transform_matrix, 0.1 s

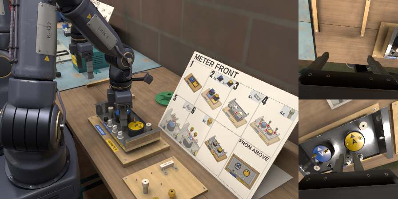R 349 -62 79, 0 0 -100, -28 -96 1, 24. L 335 238 151, 1 0 -100, 1 -100 0, 110. Base. Camera 15 -777 595, 45 74 -49, 85 -52 0
right matrix: 0.959 -0.282 -0.003 0.349 -0.282 -0.959 -0.004 -0.062 -0.002 0.005 -1.000 0.079; gripper: 0.024
left matrix: 1.000 0.009 0.006 0.335 0.009 -1.000 0.001 0.238 0.006 -0.001 -1.000 0.151; gripper: 0.110
base: 0.000 0.000 0.000

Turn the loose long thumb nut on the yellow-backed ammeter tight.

right matrix: 0.980 0.201 -0.002 0.349 0.201 -0.980 -0.006 -0.062 -0.003 0.005 -1.000 0.079
left matrix: 1.000 0.009 0.006 0.335 0.009 -1.000 0.002 0.238 0.006 -0.002 -1.000 0.151
base: 0.000 0.000 -0.001
